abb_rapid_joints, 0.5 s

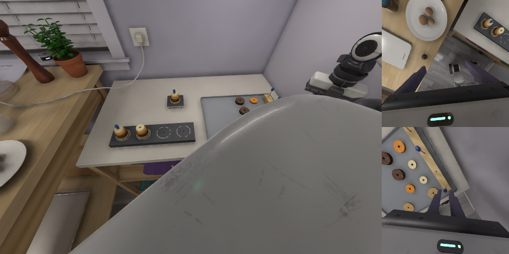R joints 92 140 -90 113 90 -91 51, 86 -608 120, 1 1 -100, -98 -22 -1, 25. L joints 132 47 -110 99 119 -98 49, 427 241 317, 0 0 -100, 0 -100 0, 128. Torso joints 335. Base. Head -42 53. Camera 125 -50 516, 45 -40 -80, -67 -74 0
T_ROB_R: MoveAbsJ [91.6,139.9,-90.5,113.1,89.5,-90.9,50.6], vmax, fine, tool0;
T_ROB_R: g_MoveTo 25.2;
T_ROB_L: MoveAbsJ [132.1,47.0,-109.7,99.3,119.4,-97.7,49.4], vmax, fine, tool0;
T_ROB_L: g_MoveTo 128.0;
Set_torso [335.5];
Set_base [0.0,0.0,0.0];
Set_head [-42.0,53.0];

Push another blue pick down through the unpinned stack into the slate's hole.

T_ROB_R: MoveAbsJ [91.5,140.0,-90.6,113.1,89.2,-90.6,50.5], vmax, fine, tool0;
Set_base [-0.1,0.0,0.0];
Set_head [-41.9,53.0];
